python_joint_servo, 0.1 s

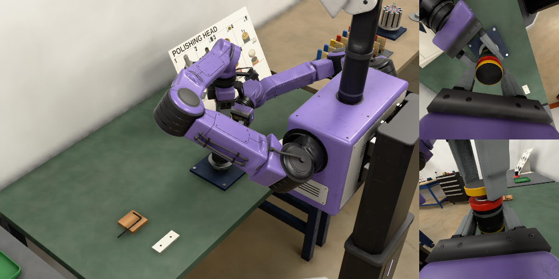R joints 59 45 99 112 143 37 -100, 391 69 146, -15 98 -8, 99 15 0, 55. L joints 127 33 71 116 90 95 -87, 391 68 204, 0 0 -100, -73 68 0, 55. Torso joints 717. Base. Camera -400 1154 1215, 47 -61 -63, -79 -62 1
right.servo_j([1.032, 0.785, 1.725, 1.959, 2.495, 0.652, -1.741])
right.gripper.move(0.055)
left.servo_j([2.209, 0.582, 1.238, 2.031, 1.565, 1.667, -1.513])
left.gripper.move(0.055)
torso.move(0.717)
base.move(0.000, 0.000, 0.000)

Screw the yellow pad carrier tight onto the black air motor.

right.servo_j([1.032, 0.783, 1.720, 1.955, 2.491, 0.655, -1.743])
right.gripper.move(0.040)
left.servo_j([2.208, 0.585, 1.235, 2.032, 1.564, 1.661, -2.159])
left.gripper.move(0.051)
